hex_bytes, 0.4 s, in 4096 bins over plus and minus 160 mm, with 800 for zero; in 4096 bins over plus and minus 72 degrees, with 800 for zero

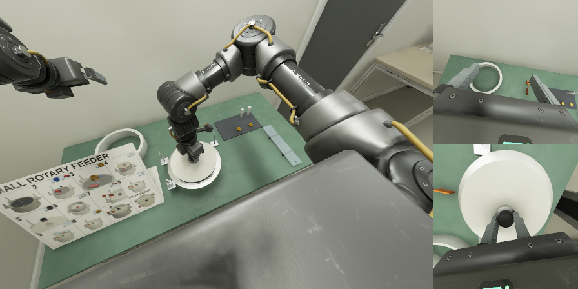R -100 531 295, 0 100 0, 70 0 -71, 32. L -385 243 365, -26 67 70, 94 0 35, 110. Base. Camera 1476, 0 83 56, 100 0 0

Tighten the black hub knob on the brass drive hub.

8008008008007FED20FE6800800800800800800000800800800
